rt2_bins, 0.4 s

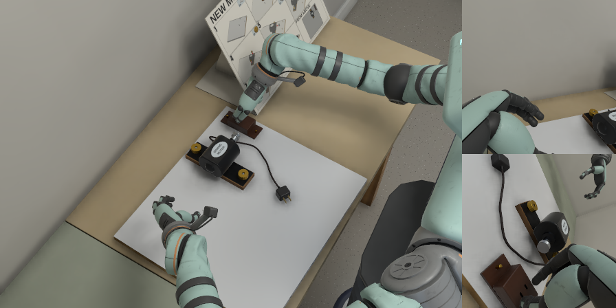R 594 -188 59, 31 -4 -95, 11 99 0, 10, tips 13 23 105, 13 55 106, 6 37 63. L 557 157 153, -1 -71 -70, -100 2 0, 50, tips 13 -8 104, 18 -70 105, 4 -71 105. Base. Camera 142 731 1336, 27 -51 -82, -88 -47 0

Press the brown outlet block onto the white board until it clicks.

0 128 128 122 128 128 128 221 128 128 128 128 128 128 128 128 128 128 128 128 128 128 128 95 128 128 128 128 128 128 128 128 128 128 128 128
